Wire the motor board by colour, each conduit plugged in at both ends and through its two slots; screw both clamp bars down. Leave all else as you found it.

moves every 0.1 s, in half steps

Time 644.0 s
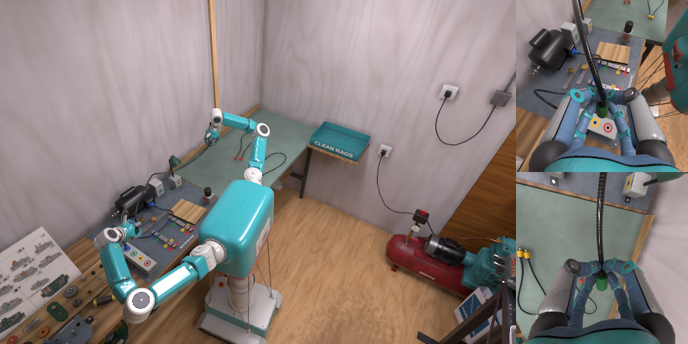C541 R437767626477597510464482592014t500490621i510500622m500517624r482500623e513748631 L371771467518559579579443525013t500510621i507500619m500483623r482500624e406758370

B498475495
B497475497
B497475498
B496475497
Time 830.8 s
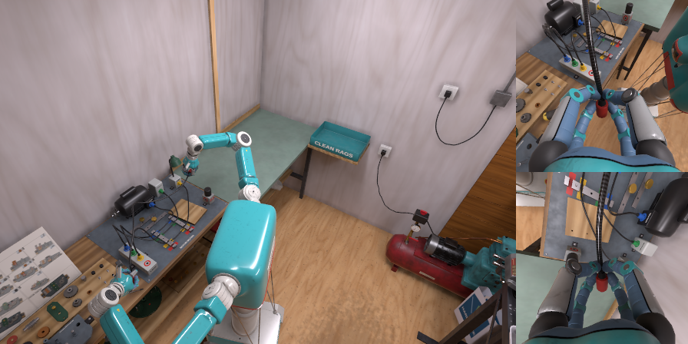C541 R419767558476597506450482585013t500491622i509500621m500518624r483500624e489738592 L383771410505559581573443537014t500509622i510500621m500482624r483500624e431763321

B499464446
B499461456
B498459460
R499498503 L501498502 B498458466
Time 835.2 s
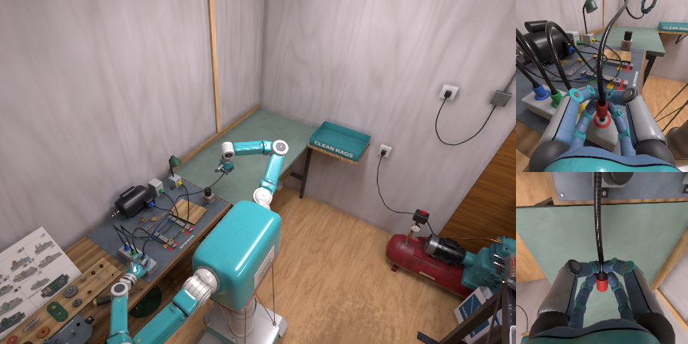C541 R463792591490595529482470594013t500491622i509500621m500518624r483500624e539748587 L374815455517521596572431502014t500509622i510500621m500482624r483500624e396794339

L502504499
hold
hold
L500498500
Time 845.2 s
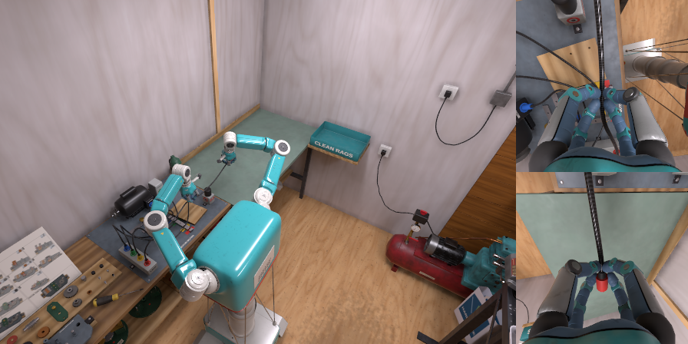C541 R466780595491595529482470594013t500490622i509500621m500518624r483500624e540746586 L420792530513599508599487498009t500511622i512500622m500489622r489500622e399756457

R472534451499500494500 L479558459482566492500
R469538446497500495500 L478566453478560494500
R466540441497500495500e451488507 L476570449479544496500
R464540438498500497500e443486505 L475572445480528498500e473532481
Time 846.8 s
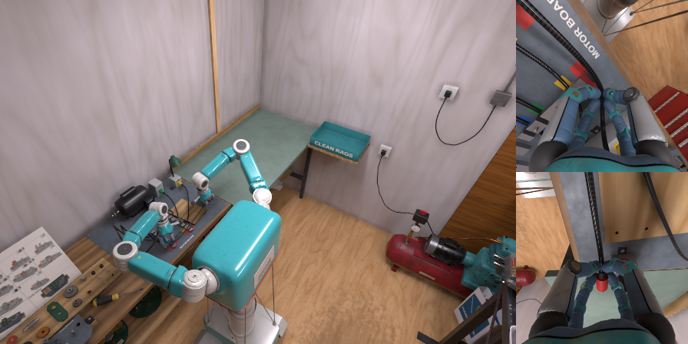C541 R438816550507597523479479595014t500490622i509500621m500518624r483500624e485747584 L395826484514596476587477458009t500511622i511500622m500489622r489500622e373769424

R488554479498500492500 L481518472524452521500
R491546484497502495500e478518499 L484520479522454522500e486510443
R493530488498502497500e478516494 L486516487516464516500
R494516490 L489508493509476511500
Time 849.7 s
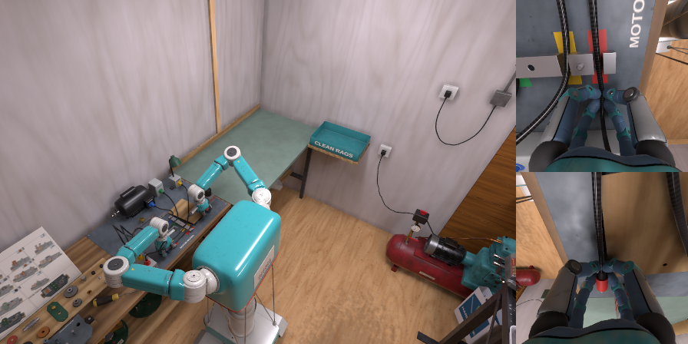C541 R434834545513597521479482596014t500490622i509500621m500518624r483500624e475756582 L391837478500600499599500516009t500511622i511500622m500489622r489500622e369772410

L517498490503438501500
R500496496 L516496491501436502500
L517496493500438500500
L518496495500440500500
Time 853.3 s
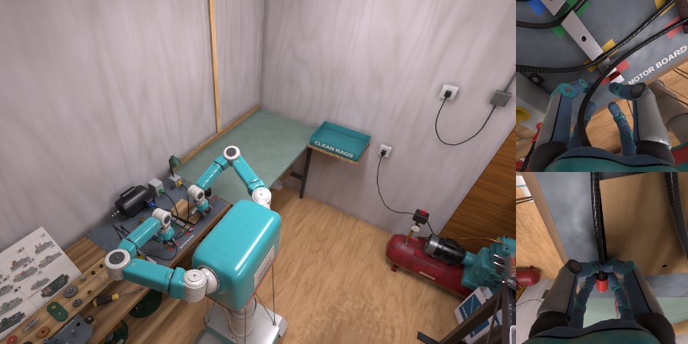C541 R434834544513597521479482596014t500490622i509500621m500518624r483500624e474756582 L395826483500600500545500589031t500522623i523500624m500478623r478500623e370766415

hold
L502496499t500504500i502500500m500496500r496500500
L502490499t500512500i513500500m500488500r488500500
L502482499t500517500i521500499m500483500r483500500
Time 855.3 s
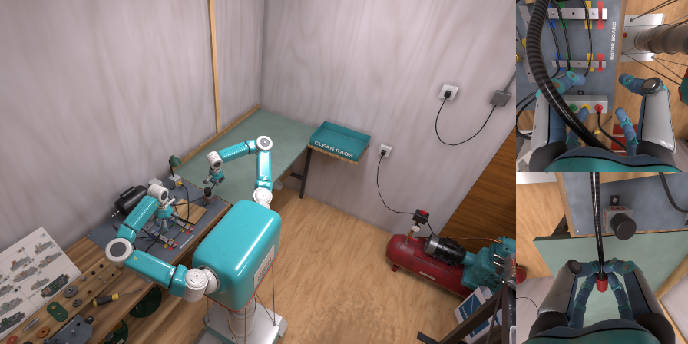C541 R452795573498597526480474595014t500490622i509500621m500518624r483500624e519743589 L399786487502600503598497522066t500540623i540500623m500461623r461500623e375750418

R543450570505500509500 L509436511e521460513
R541452567505498509500e573508486 L508436514r499500500e527446507
R537456557504500507500 L509442516e527454510
R533460550503500505500 L513446518502500499500t500496500i496500500m500504500r505500500
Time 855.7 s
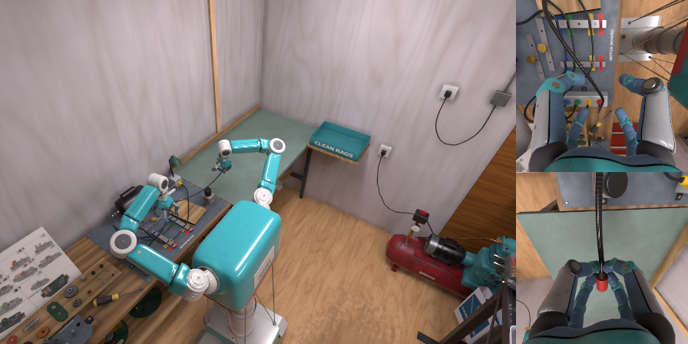C541 R461785588492595529482470594014t500490622i509500621m500518624r483500624e535745587 L400773490502600503598497521066t500540623i540500623m500461623r461500623e380740421

R528468544 L514458524503500498500t500488500i488500500m500512500r512500500
R525470539501500502500 L516466532505500497500t500488500i488500500m500512500r513500500
R524472534 L520478539509500495500t500488500i488500500m500513500r512500500
R521474529 L524488542510498494500t500496499i495500499m500505499r506500499
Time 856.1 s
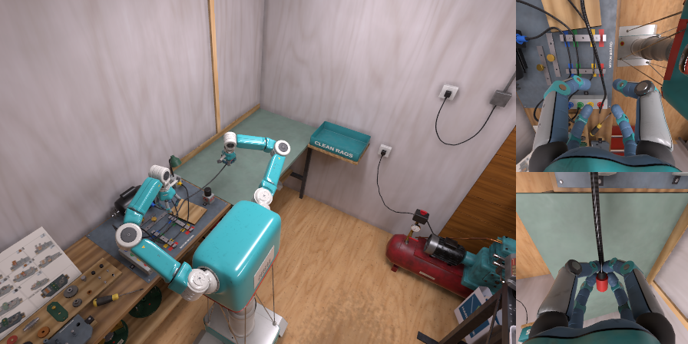C541 R466779596490595529482470594013t500490622i509500621m500518624r483500624e542747586 L403766496504600506598495520046t500529623i530500623m500470624r470500624e384737427

R513484518 L524494546510498494500t500493498i490500497m500511497r511500497
L527500551510500494500t500498499i498500499m500502499r503500499
L529504550509500495500t500495499i494500498m500507498r507500498
L529508550509500495500t500500501i501500501m500498501r498500501
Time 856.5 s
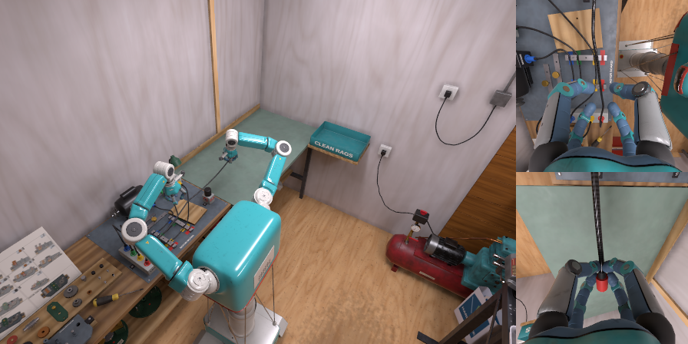C541 R468777599490595529482469594013t500490622i509500621m500518624r483500624e543747585 L410766508509599514597488520032t500523622i523500622m500478622r479500622e388738435

L528512549507500496500t500499500i497500500m500503500r503500500
L527514547505500497500t500502501i502500502m500497502r496500502
L526516545m500498501r497500501
L525520543
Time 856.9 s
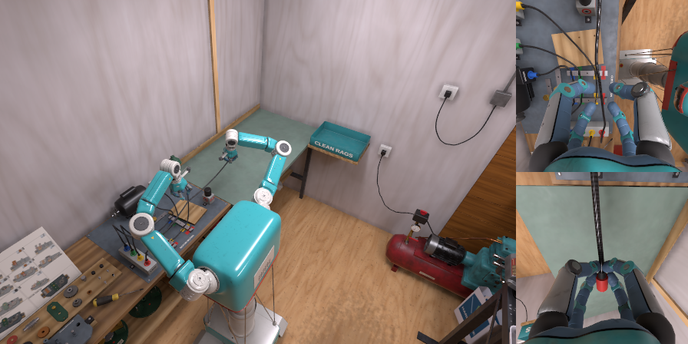C541 R468777599490595529482469594013t500490622i509500621m500518624r483500624e543747585 L415769518512598518597485520031t500523623i522500622m500478623r479500623e392740443

L525522543
L527522542
L526522541
L522518538
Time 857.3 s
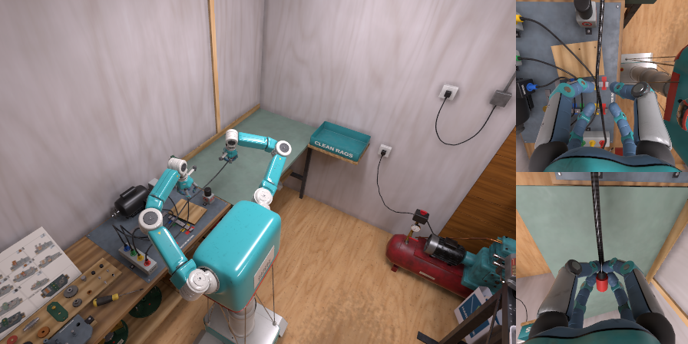C541 R468777599491595529482469594013t500490622i509500621m500518624r483500624e543747585 L420774527512598518597485520034t500524623i523500623m500477623r476500623e398743451

L514510524
L508502509
hold
R502496499 L502498499
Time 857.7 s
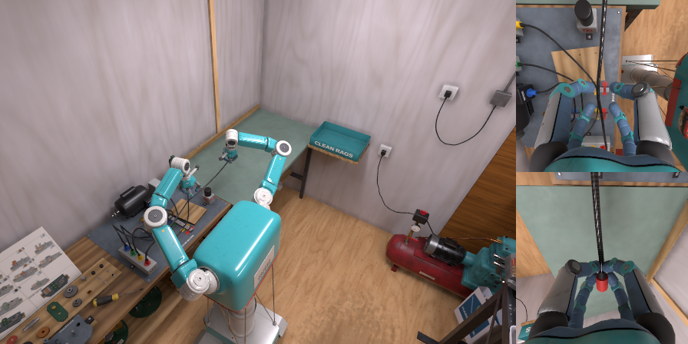C541 R468777599491595529482469594013t500490622i509500621m500518624r483500624e543747585 L422777532511598518597485520034t500524623i524500623m500476623r476500623e401744454

hold
hold
L500514504500504500500
L502532511498508501500
L501540513498508501500
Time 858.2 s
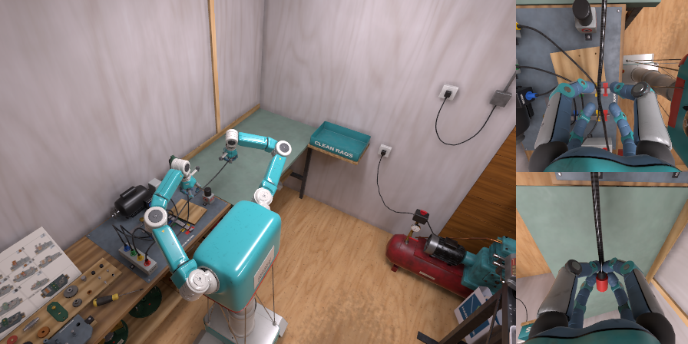C541 R468777599490595529482469594013t500490622i509500621m500518624r483500624e543747585 L422781533512598517597485517034t500524623i524500623m500476623r476500623e401746455

L501540513498506501500
L501532506498504501500
L502524503
L501514502
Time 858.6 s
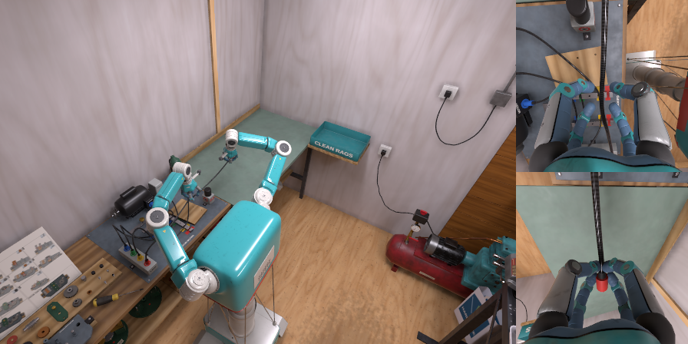C541 R468777599490595529482469594013t500490622i509500621m500518624r483500624e543747585 L422788535512598516598486514034t500524623i524500623m500476623r476500623e401750457

L502506499
hold
hold
hold
hold
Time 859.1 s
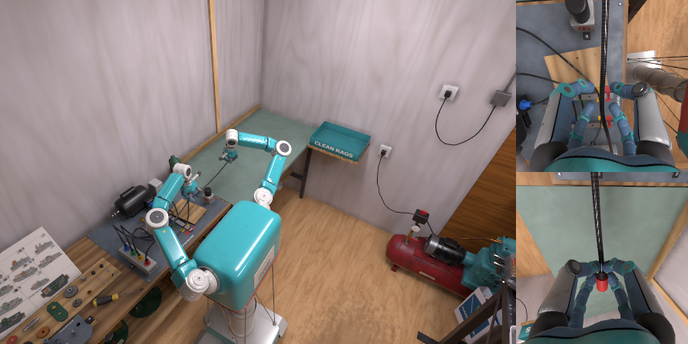C541 R468777599490595529482469594013t500490622i509500621m500518624r483500624e543747585 L422790535512598516598486514034t500524623i524500623m500476623r476500623e401751457

L502494499t500492500i491500500m500508500r509500500
L502492499t500488500i488500500m500512500r512500500
L502492499t500495500i496500499m500504499r504500499
Lt500495497i491500496m500509496r509500496
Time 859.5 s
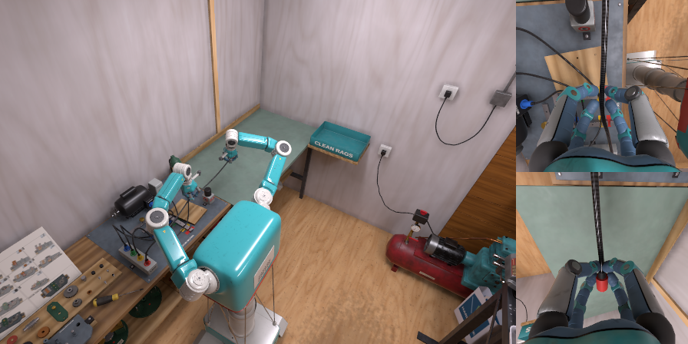C541 R468777599490595529482469594013t500490622i509500621m500518624r483500624e543747585 L422789535512598516598486514018t500515623i516500623m500484623r484500623e401750457

Lt500498500i498500500m500503500r503500500
Lt500495498i493500498m500507498r507500498
Lt500493498i490500496m500510496r510500496
Lt500499501i499500501m500501501r501500501
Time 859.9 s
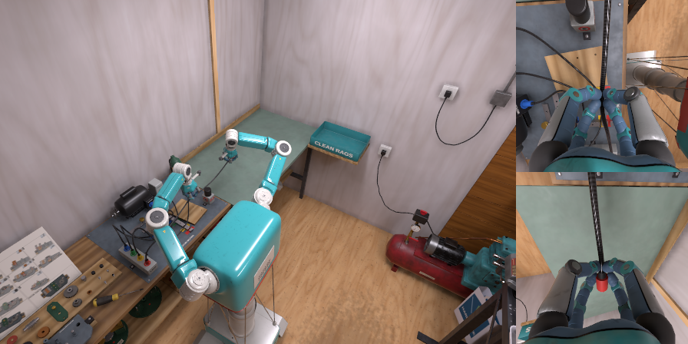C541 R468777599491595529482469594013t500490622i509500621m500518624r483500624e543747585 L422789535512598516598486514008t500510621i508500620m500489622r489500622e401750457

Lt500501500i499500500m500502499r502500499
Lt500498499i496500498m500508496r508500496
Lt500500501i501500500m500502499r502500499
Lt500496499i495500498m500507497r507500497
Lt500496498i494500497m500509495r509500495
L502498499t500499499i497500499m500506497r506500497
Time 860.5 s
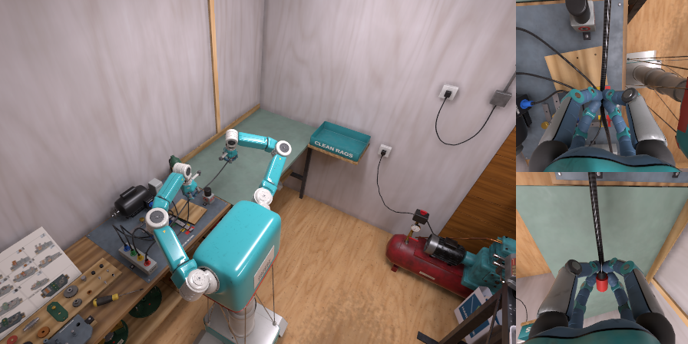C541 R468777599491595529482469594013t500490622i509500621m500518624r483500624e543747585 L422789535512598516598486514007t500509621i507500621m500489622r489500622e401750457

Lt500505500i505500501m500499499r499500499
Lt500509502i510500502m500494501r494500501
Lt500508502i511500503m500493501r493500501
Lm500493501r493500501
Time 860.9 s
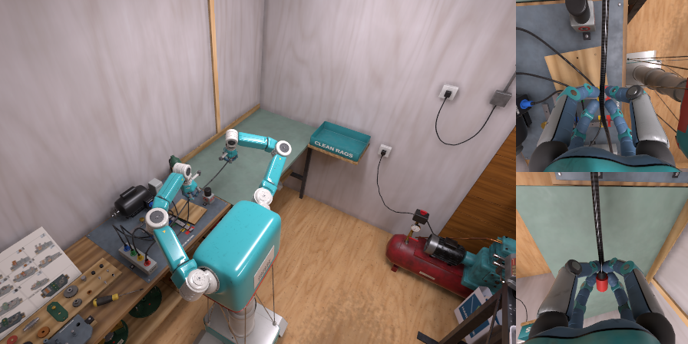C541 R468777599490595529482469594013t500490622i509500621m500518624r483500624e543747585 L422789535512598516598486514019t500516623i515500623m500484623r484500623e401750457

L502500499i504500501m500497501r497500501
L503504501r499500500
L503506501
hold
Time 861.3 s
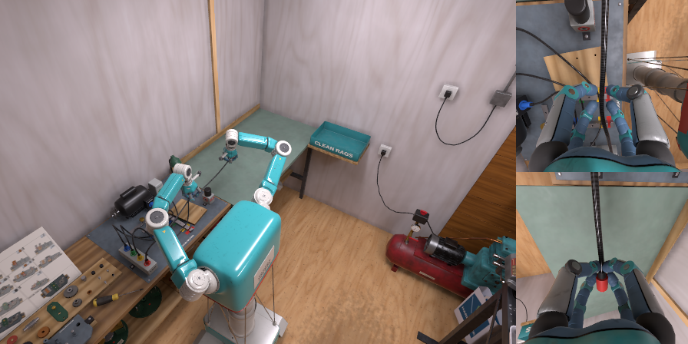C541 R468777599490595529482469594013t500490622i509500621m500518624r483500624e543747585 L422790535512598516598486514022t500517623i518500623m500482623r482500623e401751457

hold
L500498500t500496500i496500500m500505500r504500500
Lt500495500i495500500m500506500r505500500
L502500499i495500500
Lt500499499i498500499m500503498r502500499
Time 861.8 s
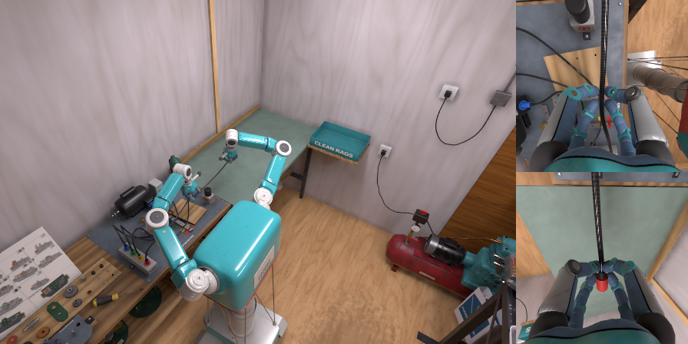C541 R468777599490595529482469594013t500490622i509500621m500518624r483500624e543747585 L422790535512598516598486514015t500514623i515500623m500486624r485500623e401751457

Lt500495498i492500496m500508496r507500497
Lt500491496i486500493m500513493r512500494
Lt500489495i484500492m500515492r514500493
hold
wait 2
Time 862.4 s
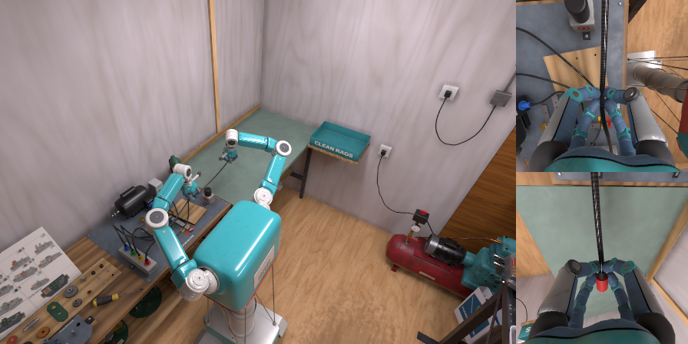C541 R468777599490595529482469594013t500490622i509500621m500518624r483500624e543747585 L422790535512598516598486514009t500512623i512500622m500489622r489500621e401751457

R497502490 L498504492500514500500
R490506483 L493510483496530498500
R485512474499500498500 L489522476491548496500
R481520467498500497500 L487532473487562494500
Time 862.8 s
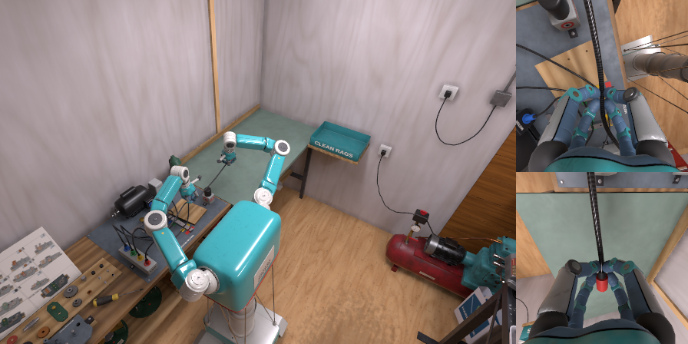C541 R466779595491595529482470594014t500490622i509500621m500518624r483500624e541747586 L420794531517598507598484487009t500512623i512500622m500489622r489500621e399754457

R477528460498500497500 L487540469482570489500
R474532455498500497500 L485546462477572488500
R471534450498500497500 L485554458475564489500
R469534446498500497500 L485556453476552491500
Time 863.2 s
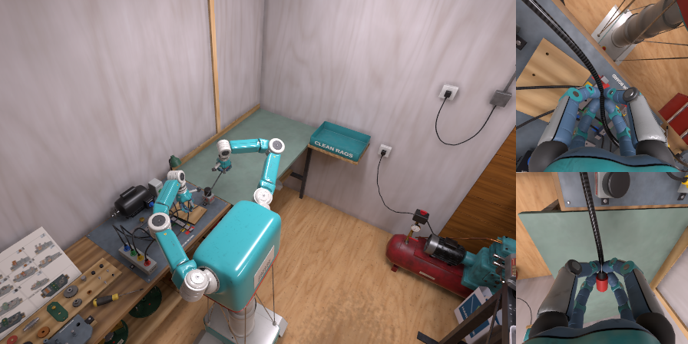C541 R459787585494596528481472594014t500490622i509500621m500518624r483500624e533745588 L417806522523595481579470446009t500512623i512500622m500489622r489500621e401762461

R469534442497502495500 L483556450479538491500
R469534442e442486503 L481554446480528493500e481518488
R466530441498500497500 L482552444483524494500e476502482
R467524438 L482546441484524493500e475498480
